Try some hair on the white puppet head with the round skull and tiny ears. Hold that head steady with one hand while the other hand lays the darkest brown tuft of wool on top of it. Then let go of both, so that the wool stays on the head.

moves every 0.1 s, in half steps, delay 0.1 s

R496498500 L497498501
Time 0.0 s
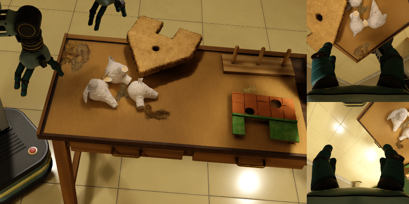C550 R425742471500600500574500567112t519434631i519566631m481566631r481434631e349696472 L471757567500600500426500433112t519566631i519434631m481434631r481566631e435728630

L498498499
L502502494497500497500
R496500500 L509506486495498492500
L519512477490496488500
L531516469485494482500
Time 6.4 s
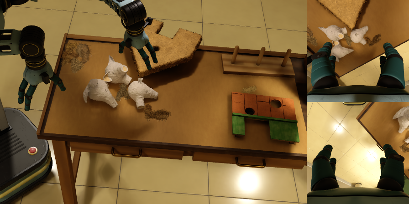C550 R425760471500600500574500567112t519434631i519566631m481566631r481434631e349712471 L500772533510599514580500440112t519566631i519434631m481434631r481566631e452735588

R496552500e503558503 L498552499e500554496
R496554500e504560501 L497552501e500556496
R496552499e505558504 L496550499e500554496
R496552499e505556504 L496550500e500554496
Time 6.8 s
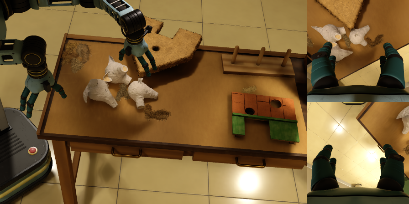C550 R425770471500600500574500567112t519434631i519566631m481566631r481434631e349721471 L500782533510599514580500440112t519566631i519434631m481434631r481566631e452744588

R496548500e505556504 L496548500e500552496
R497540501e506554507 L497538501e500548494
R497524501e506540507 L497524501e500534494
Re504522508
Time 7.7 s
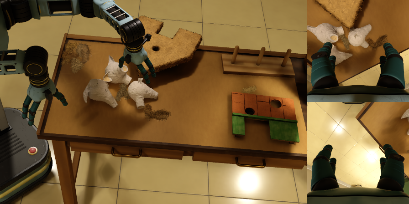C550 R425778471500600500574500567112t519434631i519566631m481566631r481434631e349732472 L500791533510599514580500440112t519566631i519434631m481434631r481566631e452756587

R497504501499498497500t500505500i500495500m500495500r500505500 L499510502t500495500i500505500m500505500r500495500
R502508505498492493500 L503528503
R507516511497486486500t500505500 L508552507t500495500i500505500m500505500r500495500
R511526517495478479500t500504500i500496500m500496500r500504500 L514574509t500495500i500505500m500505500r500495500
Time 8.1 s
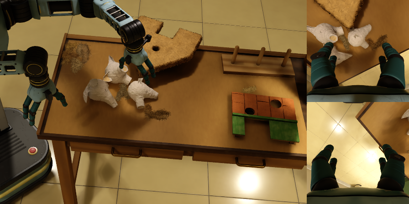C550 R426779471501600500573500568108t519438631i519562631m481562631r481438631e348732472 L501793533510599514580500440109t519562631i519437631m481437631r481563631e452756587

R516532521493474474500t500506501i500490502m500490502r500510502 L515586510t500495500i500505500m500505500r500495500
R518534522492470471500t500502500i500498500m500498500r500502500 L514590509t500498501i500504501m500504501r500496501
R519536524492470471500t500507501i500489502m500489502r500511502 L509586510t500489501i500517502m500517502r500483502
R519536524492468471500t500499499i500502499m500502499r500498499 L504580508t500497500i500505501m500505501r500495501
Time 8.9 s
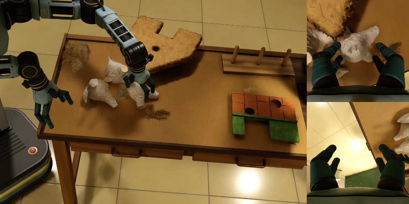C550 R433791478531595496546489588098t519443631i519557632m481557632r481443632e341731463 L504820536510598514580501440080t519549632i519453633m481453633r481547633e453765590

R504510508497490490500 L490532505
R499506504
L495504502
hold
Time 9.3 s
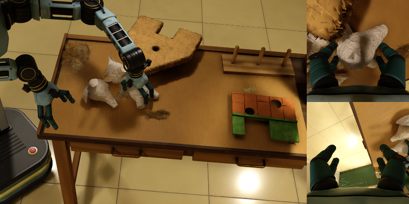C550 R435793480538592497539487591099t519442631i519558631m481558631r481442631e340732462 L503827537510599514580500440095t519556631i519445631m481445631r481555631e452767592

hold
hold
hold
hold
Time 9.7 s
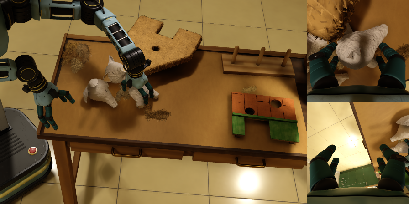C550 R435793479538592497539487591099t519442631i519558631m481558631r481442631e340732461 L502827537510599514580500440095t519556631i519444631m481444631r481556631e452767592

R496498500 L499498502
hold
hold
R496498500
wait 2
L496502505
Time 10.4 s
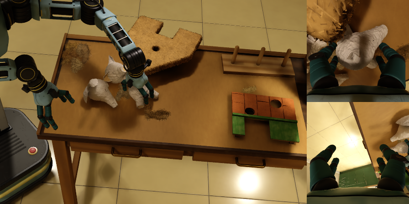C550 R434793479538592497539487591099t519442631i519558631m481558631r481442631e340731461 L503827537510599514580500440095t519556631i519444631m481444631r481556631e452767592

L496506509500504500500
L496506509
hold
hold
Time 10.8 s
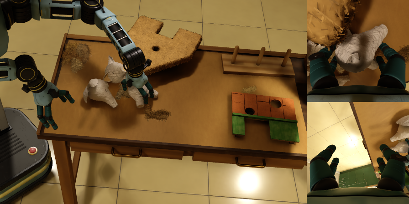C550 R434793480538592497539487591099t519442631i519558631m481558631r481442631e340731461 L503828538510599514579500439095t519556631i519444631m481444631r481556631e452768593

hold
Lt500494500i500506500m500506500r500494500
Lt500488500i500512500m500512500r500488500
Li500512500m500512500r500488500
Lt500502500i500499500m500512500r500501500
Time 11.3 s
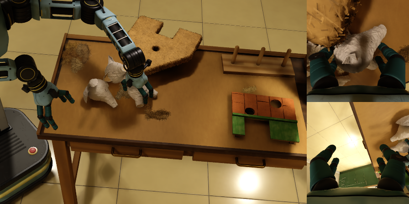C550 R434793479538592497539487591099t519442631i519558631m481558631r481442631e340731461 L502828538510599514579500439087t519551631i519448631m481449631r481552631e452768593

Lt500497500i500505501m500503500r500496500
Lt500491501i500514502m500511501r500487501
Lt500484500i500523500m500518499r500477500
Lt500483500i500525500m500522499r500475500
Lr500476499
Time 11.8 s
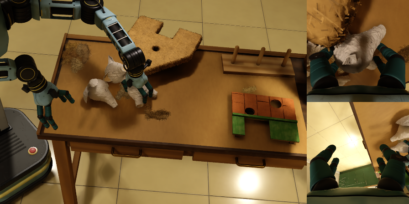C550 R434793479538592497539487591099t519442631i519558631m481558631r481442631e340731461 L502828538510599514579500439083t518549631i519450631m481455631r481548631e452768593

Lt501484500i500524500m500521499r500476499
hold
Li500524499
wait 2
L498486493
L499474487
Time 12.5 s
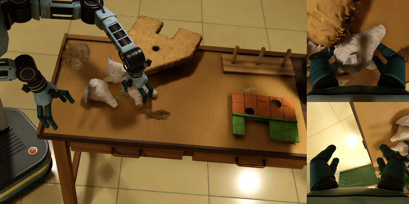C550 R434793479538592497539487591099t519442631i519558631m481558631r481442631e340731461 L502828538510599514579500439081t518549631i519452631m481457631r481547631e452768593

L500466478
L498466478
L497476484501500498500
hold
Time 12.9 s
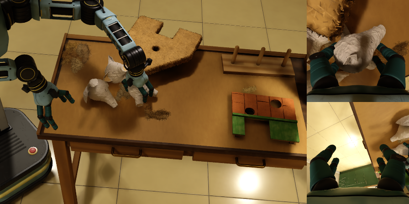C550 R434793479538592497539487591099t519442631i519558631m481558631r481442631e340731461 L503823535510599514579500439080t518549631i519452631m481457631r481547631e452767590

hold
hold
R501506503500494496500 L496488477500496500500
R504514506497488490500 L495478451500492500500
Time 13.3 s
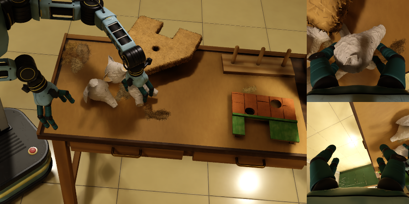C550 R434793480538592497539487591099t519442631i519558631m481558631r481442631e340731461 L503822534511598514579500439080t518549631i519452631m481457631r481546632e453766590

R509524510496480482500 L493466421500490500500
R514532514494476476500 L490460407500488500500
R516536519492470471500 L480460401501482498500
R518538522492468471500 L464466401499476497500
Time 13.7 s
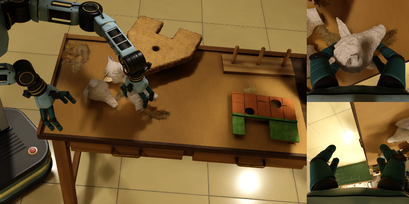C550 R437797481548588499526486595099t519442631i519558631m481558631r481442631e339733459 L502817521509599515583501444080t518549631i519452631m481457631r481546632e453765578

R517540523492466469500 L441476405499468497500
R517542523492468469500 L423486414499462497500
R518542522492468469500 L414498427500458500500
R518542522492468469500 L415508441500460500500
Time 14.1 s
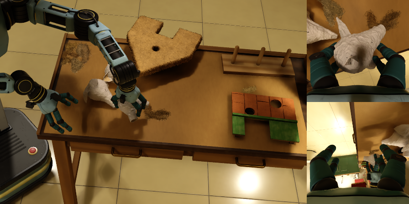C550 R441804485562578506505489599099t519442631i519558631m481558631r481442631e338736457 L492813505507598516592500461080t518549631i519452631m481457631r481546632e450763564

R520542520492466469500 L428524458500470500500
R518542520492466469500 L443538475500482500500e495512490
R516538519492470471500 L460550493e500518506
R513532518493474474500 L470556506
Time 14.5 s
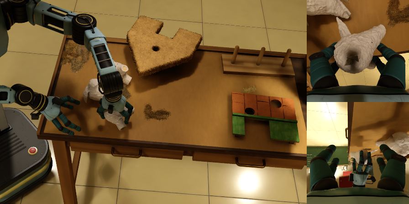C550 R445812489573567516484494599099t519442631i519558631m481558631r481442631e340742455 L481818498505598517597499477080t518549631i519452631m481458631r481546632e448765559

R508524512494482481500 L477554511
R505516508497488486500 L482546508
R501508503498494493500 L487530506
R499502502
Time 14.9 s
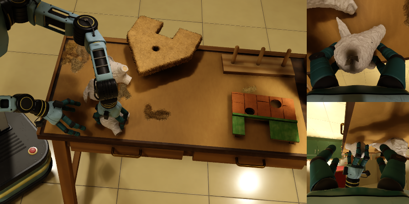C550 R447815491577560521473500596099t519442631i519558631m481558631r481442631e340750453 L477826499504598517597500478080t518549631i519452631m481458631r481546632e449769562

hold
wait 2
Lt500487500i500517500m500515499r500483499
Lt500496500i500506500m500505500r500494500
Lt500501500i500499500m500499500r500501500
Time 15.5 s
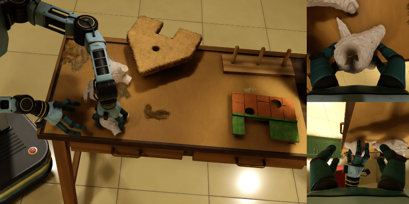C550 R447816491578559522472500596099t519442631i519558631m481558631r481442631e340751453 L477828499504598517597500478080t518548631i519452631m481458631r481546632e449769563

Lt500503500i500496500m500497500r500503500
Lt500505500i500495500m500495500r500505500
Lt500511500i500488500m500483500r500512500
Lr500512499
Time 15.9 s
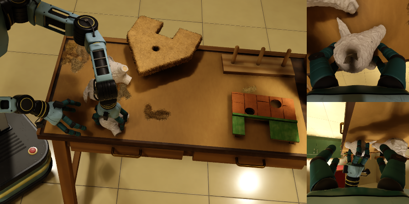C550 R447816491578559522472500596099t519442631i519558631m481558631r481442631e340751453 L477828499504598517597500478085t518551631i519450631m481455631r481549631e449770562

Lt500504500i500494500m500489499r500507499
Li500499500m500497499
hold
hold
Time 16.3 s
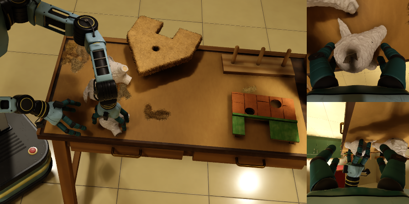C550 R447816491578559522472500596099t519442631i519558631m481558631r481442631e340751453 L477828499504598517597500478103t518559631i519440631m481441631r481559631e449770562

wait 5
L497494501
L497474501
L498446499
L500414500
L503394499
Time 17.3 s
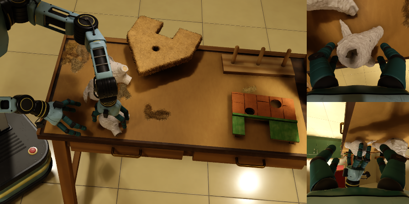C550 R447816491578559522472500596099t519442631i519558631m481558631r481442631e340751453 L477823499504598517597500478103t518559631i519440631m481441631r481559631e449768563

L512396502500506500500
L523412507503516499500
L540444513503530497500
L551472519504540495500
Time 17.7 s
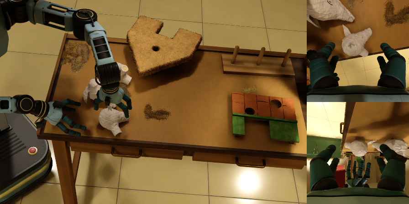C550 R447816491578559522472500596099t519442631i519558631m481558631r481442631e340751453 L480806500505598517596500472103t518559631i519440631m481441631r481559631e449761562

L558490522505544493500
L562498523505546493500
L563498521507548494500
L563498521507548494500
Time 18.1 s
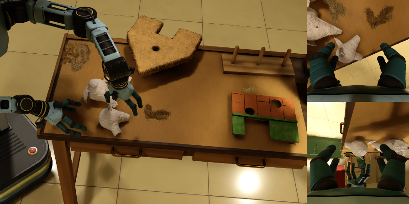C550 R447816491578559522472500596099t519442631i519558631m481558631r481442631e340751453 L489804503511598517587499451103t518559631i519440631m481441631r481559631e449759562

L563498521505548491500
L564500524505548491500
L564500524505548491500
L564498524505548493500
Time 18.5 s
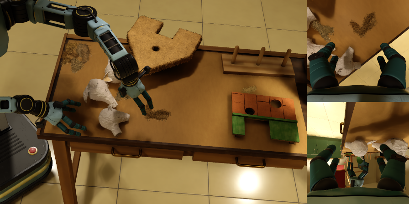C550 R447816491578559522472500596099t519442631i519558631m481558631r481442631e340751453 L502804507520597516567498426103t518559631i519440631m481441631r481559631e449758563

L563498521505548493500
L563498521505548493500
L563500521505548493500
L563498521503546493500
